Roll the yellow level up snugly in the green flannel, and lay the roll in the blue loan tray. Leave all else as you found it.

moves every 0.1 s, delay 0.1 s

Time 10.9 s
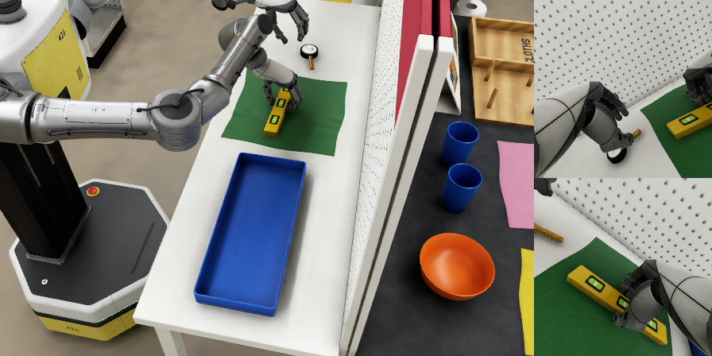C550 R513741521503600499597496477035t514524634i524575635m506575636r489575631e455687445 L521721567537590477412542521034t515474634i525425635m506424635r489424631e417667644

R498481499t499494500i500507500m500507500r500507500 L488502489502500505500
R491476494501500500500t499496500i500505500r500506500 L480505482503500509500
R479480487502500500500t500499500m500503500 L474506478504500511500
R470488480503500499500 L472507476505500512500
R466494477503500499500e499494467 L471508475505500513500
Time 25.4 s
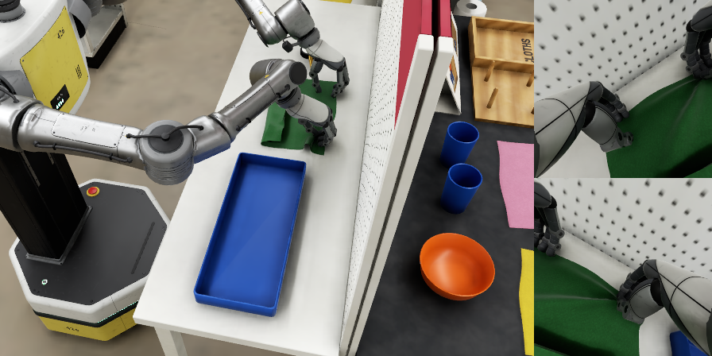C550 R534743490505599510597497474000t520554625i523562632m506564631r489570631e453687422 L545742534500599490404503526026t515472634i525430635m506429635r489430632e460683611

Rt500513494i499486495m500495499r500495500 Lt501496500i500505500m500504500r500506500
Rt500515493i498484495m500495500r500495500 L499503500t501494500i500505500m500505500r500506500
Rt500516492i498483494r500496501 Lt501494500i500505500m500505500r500506500
Rt501516492i498482494m500496500r500497501 Lt501495500i500506500m500504500r500506500
Rt501517491i498480492m500495499r500497501 Lt501494500i500506500m500504500r500506500
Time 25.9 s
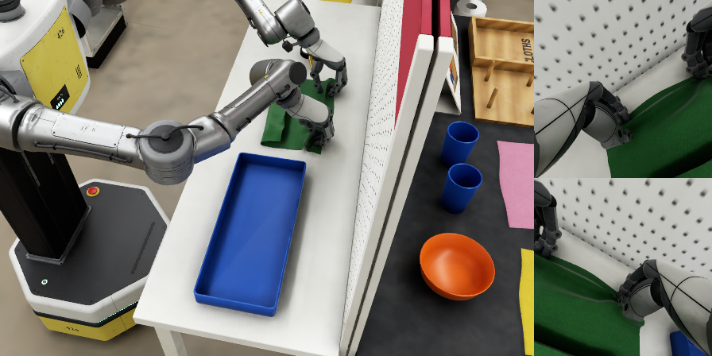C550 R534743490505599510597497474000t520555627i523563634m506558632r489562631e453687422 L545742534500599490404503526013t516466635i525438636m506437635r489439632e460682611

Rt501518491m500495499r500497500 Lt501494500i500506500m500504500r500506500
Rt501519490i498480491m500495498r500497500 Lt501494500i500506500m500504501r500506500
Rt501519489i499479491 Lt501494500i500506499m500504501r500505500
Rt501520489i498478491m499496498r500498501 Lt501494500i500505499m500504501
R499499499500500500500t501520489m499496499 L499499499t501494500m500504500
